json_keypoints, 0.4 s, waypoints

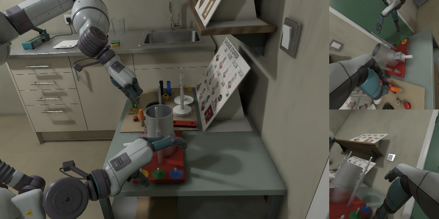R 823 -255 974, 54 51 -67, 63 28 72, 119, tips 21 -14 152, 30 130 154, 6 130 154. L 705 77 995, 25 27 -93, -74 67 -1, 1, tips 22 -40 152, 25 -71 155, 9 -53 81. Base. Camera 875 -734 1419, -6 86 -51, 100 4 -6
{"right": {"points": [758.2, -316.2, 1054.6, 778.6, -274.4, 923.9, 866.4, -234.8, 1024.2], "thumb": [21.3, -13.6, 151.9], "index": [29.9, 129.7, 153.6], "middle": [5.8, 130.3, 154.5]}, "left": {"points": [674.4, 44.8, 1106.5, 696.7, 84.1, 994.9, 712.4, 69.9, 995.0], "thumb": [21.6, -40.5, 152.4], "index": [24.7, -70.7, 154.9], "middle": [8.9, -53.5, 80.6]}, "base": [0.0, 0.0, 0.000]}

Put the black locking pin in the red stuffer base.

{"right": {"points": [758.4, -316.5, 1054.3, 778.8, -274.7, 923.6, 866.5, -235.1, 1023.9], "thumb": [21.2, -13.5, 151.9], "index": [30.0, 129.5, 153.6], "middle": [5.7, 130.2, 154.5]}, "left": {"points": [671.1, -36.5, 1104.4, 703.5, -6.9, 992.2, 713.9, -24.7, 992.4], "thumb": [23.5, -54.2, 148.7], "index": [26.6, -54.9, 149.4], "middle": [8.9, -56.3, 78.5]}, "base": [0.2, 0.1, 0.000]}
